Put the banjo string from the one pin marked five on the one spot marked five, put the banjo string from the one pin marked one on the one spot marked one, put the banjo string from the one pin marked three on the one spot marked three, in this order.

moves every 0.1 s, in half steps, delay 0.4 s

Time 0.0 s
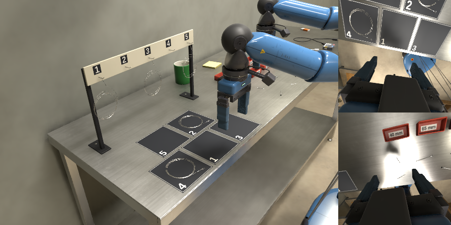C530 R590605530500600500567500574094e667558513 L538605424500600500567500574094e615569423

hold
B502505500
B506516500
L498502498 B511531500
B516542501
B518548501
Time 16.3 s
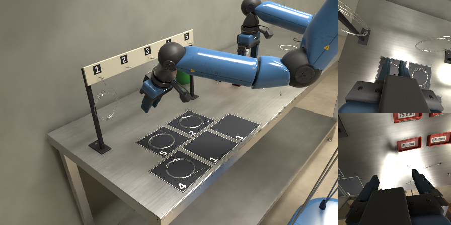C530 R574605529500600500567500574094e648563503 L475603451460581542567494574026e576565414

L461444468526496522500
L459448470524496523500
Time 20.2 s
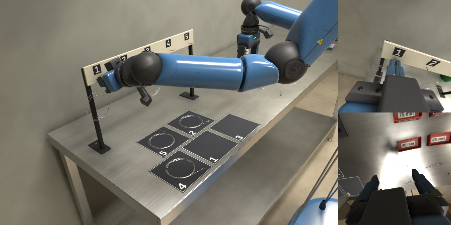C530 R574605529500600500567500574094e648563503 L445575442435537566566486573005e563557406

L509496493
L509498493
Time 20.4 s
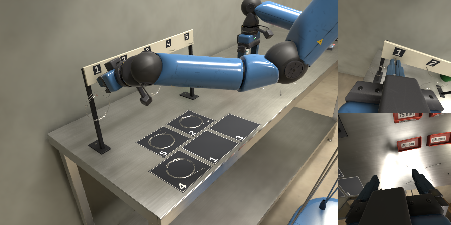C530 R574605529500600500567500574094e648563503 L445575442435537566566486573005e563557406

L509496491
L509492491
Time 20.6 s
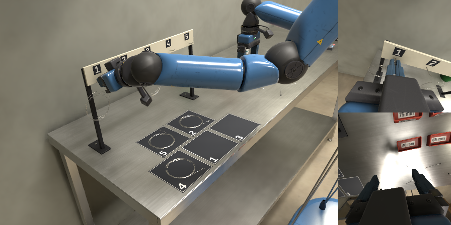C530 R574605529500600500567500574094e648563503 L445575441435537566566486573005e563557406

L511488490
L514486488
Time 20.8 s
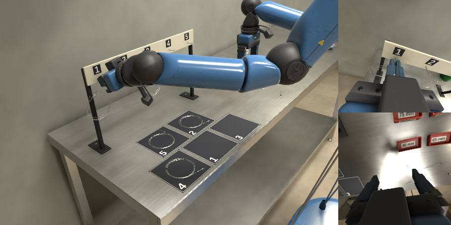C530 R574605529500600500567500574094e648563503 L446575440435537566566486574005e564558405

L518488485
L519490481
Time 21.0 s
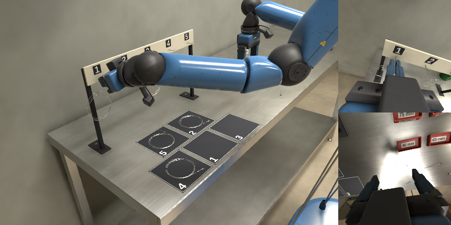C530 R574605529500600500567500574094e648563503 L447574439435537566566486574005e565558405

L516494483
L511498490
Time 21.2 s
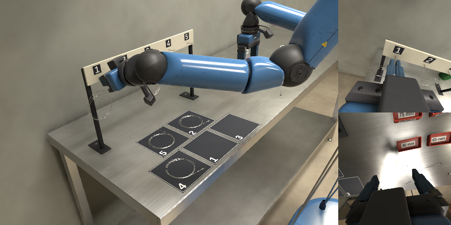C530 R574605529500600500567500574094e648563503 L448573438435537566566486574005e566559405

L508500497
hold
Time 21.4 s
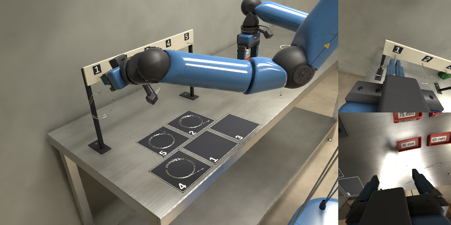C530 R574605529500600500567500574094e648563503 L450572437435537566566486574005e567560404

L500500500
hold
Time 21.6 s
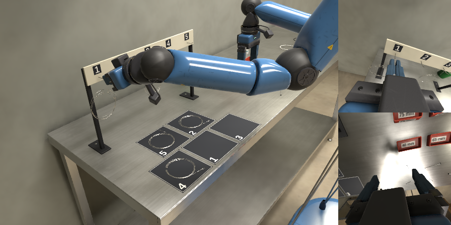C530 R574605529500600500567500574094e648563503 L452571435435537566566486574005e569561403

hold
L516500500495500497500
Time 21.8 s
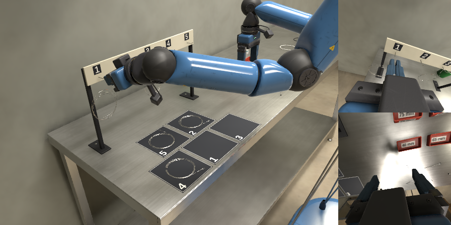C530 R574605529500600500567500574094e648563503 L453571434435537566566486574005e570561403

L534504499491500491500
L551508500488502488500
L565512504483504484500
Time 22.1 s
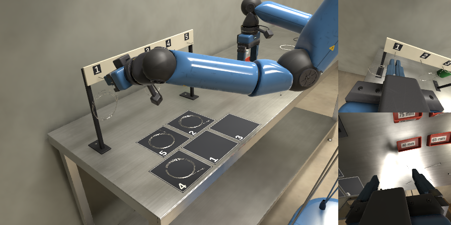C530 R574605529500600500567500574094e648563503 L452571434435537566566486574005e570561403

L582518507479504481500
L595526510474502478500
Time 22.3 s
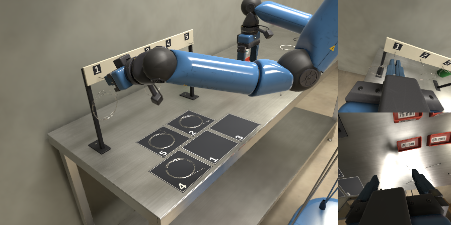C530 R574605529500600500567500574094e648563503 L454571434435539565566487574005e571562403

L601530511472504476500
L603532514472504476500
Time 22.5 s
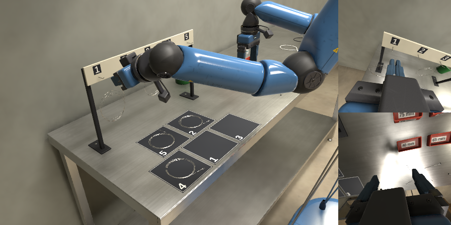C530 R574605529500600500567500574094e648563503 L459572434437545564566487574005e574564404

L602538516472504474500
L600542519472504474500
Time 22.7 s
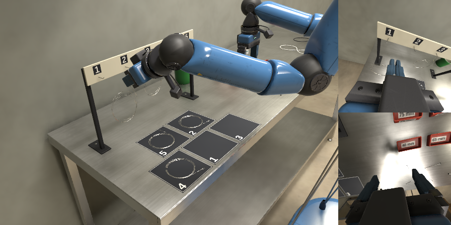C530 R574605529500600500567500574094e648563503 L468574435441554561566488574005e579566405

L598544519472504474500
L598548521472504474500
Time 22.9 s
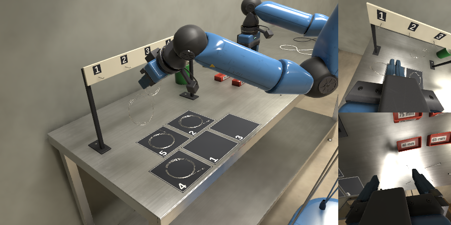C530 R574605529500600500567500574094e648563503 L479578435447565555566491575005e584568407

L594554522472504474500
L586562521472504474500
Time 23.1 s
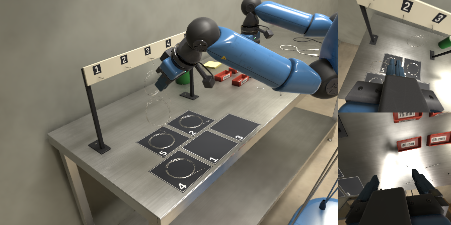C530 R574605529500600500567500574094e648563503 L490582437454575548566493575005e590570408

L570574521474506474500
L552582520474504474500
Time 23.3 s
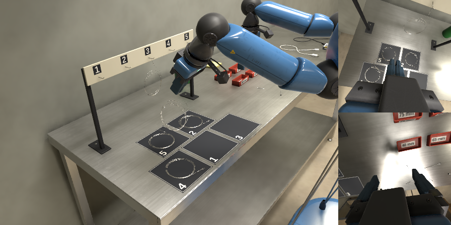C530 R574605529500600500567500574094e648563503 L501586439462584540566494575005e595572410

L529584518474504478500
L508582513479504481500
